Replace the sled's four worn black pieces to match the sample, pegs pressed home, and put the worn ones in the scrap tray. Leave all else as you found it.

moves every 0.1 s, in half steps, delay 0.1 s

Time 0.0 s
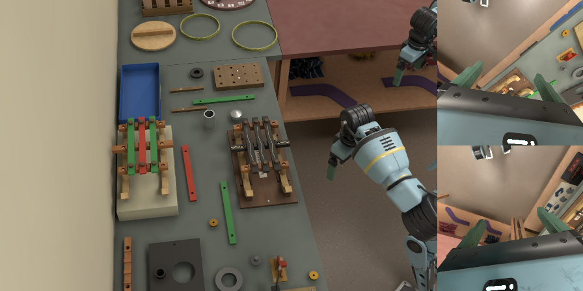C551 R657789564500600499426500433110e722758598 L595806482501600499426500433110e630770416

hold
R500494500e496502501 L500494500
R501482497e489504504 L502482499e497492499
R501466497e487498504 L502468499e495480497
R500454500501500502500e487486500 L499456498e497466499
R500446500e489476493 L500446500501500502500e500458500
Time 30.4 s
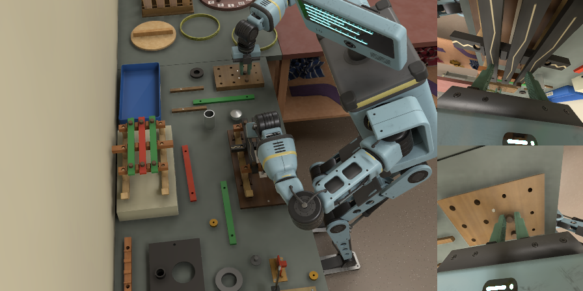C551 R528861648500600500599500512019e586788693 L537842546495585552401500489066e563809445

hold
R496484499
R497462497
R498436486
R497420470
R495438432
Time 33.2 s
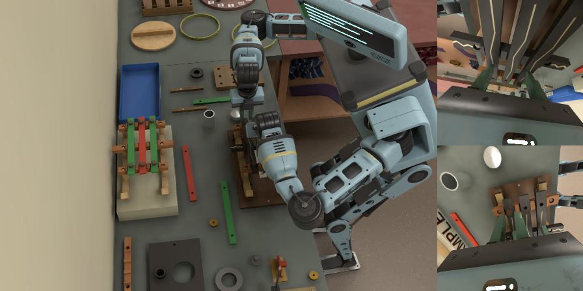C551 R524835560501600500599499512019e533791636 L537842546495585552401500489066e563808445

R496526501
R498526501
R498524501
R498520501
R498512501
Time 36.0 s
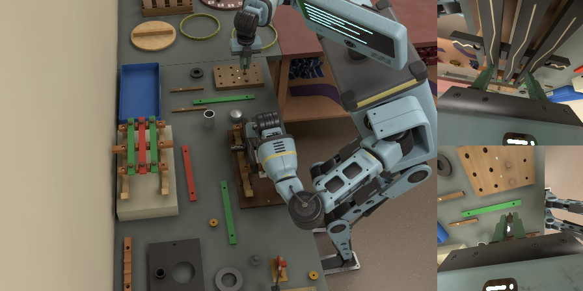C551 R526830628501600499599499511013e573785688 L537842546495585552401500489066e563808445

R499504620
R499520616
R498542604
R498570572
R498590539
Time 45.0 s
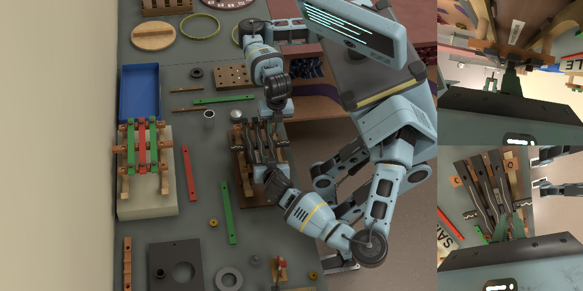C551 R547829547500600499599500511013e530785621 L540837516490547588401499489000e603812416

R487502630
R487504630 L502526499
R487502630
R487502630e566494634
R489502630
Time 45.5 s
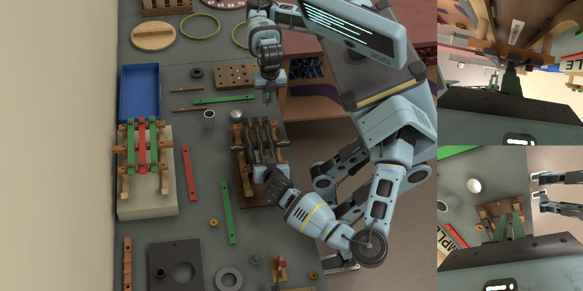C551 R544830582501600499599500511013e542786659 L540837516490547588401499489000e603812416

R489502630502500499500
R489502630
R489500628
R489502628
R488516626
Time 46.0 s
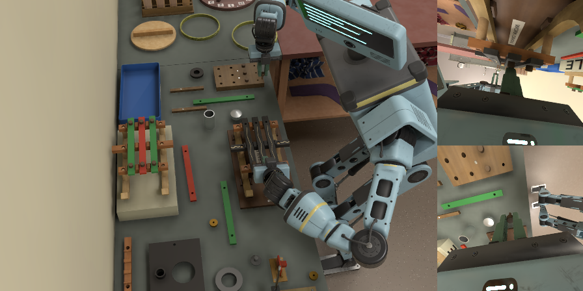C551 R542830615500600499599500511013e566785683 L540837516490547588401499489000e603812416

R489534615
R491568583
R494592546
R495582518
R497554503
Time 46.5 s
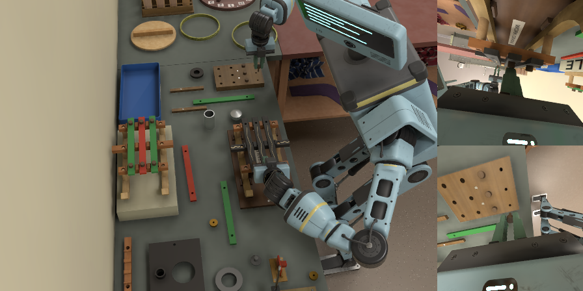C551 R540847638500600499599500511013e590785695 L540837516490547588401499489000e603812416

R499526498
R499508498
hold
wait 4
R495500497
hold
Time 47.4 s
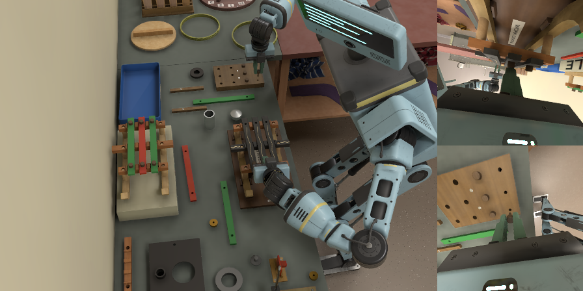C551 R540850638500600500599500511013e590785695 L540837516490547588401499489000e603812416

hold
hold
R497516499
R497530499
R497534499
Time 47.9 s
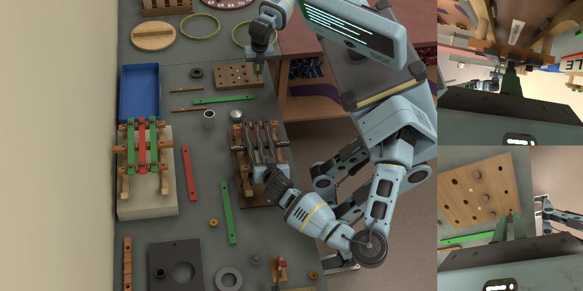C551 R540854638500600500599500511013e589786695 L540837516490547588401499489000e603812416

R497530499
R498528501
R500534500
R498528501
R499522503
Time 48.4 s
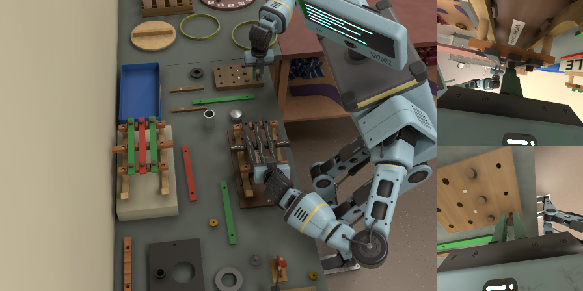C551 R540859637500600499599500511014e588788694 L540837516490547588401499489000e603812416

hold
hold
R501504502
R501496504
hold
R498496501502500499500
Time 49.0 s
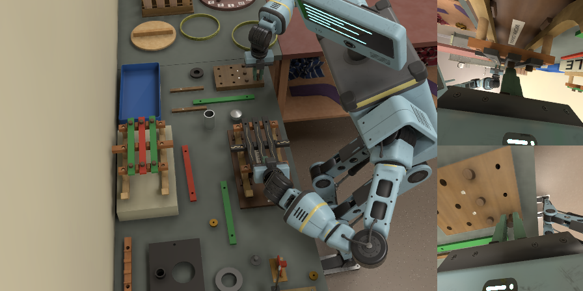C551 R540858638500600500599500511013e589787695 L540837516490547588401499489000e603812416

hold
hold
hold
R497504499
R499508498
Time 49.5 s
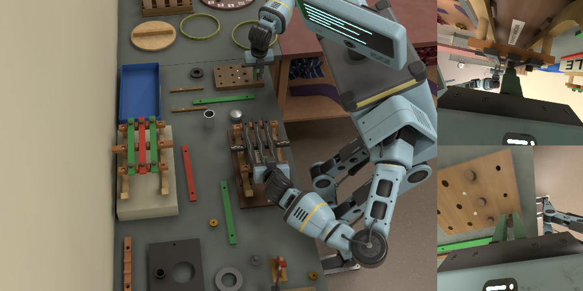C551 R540858638500600500599500511013e588787694 L540837516490547588401499489000e603812416

R500510500
R498510501
hold
R498504501
hold
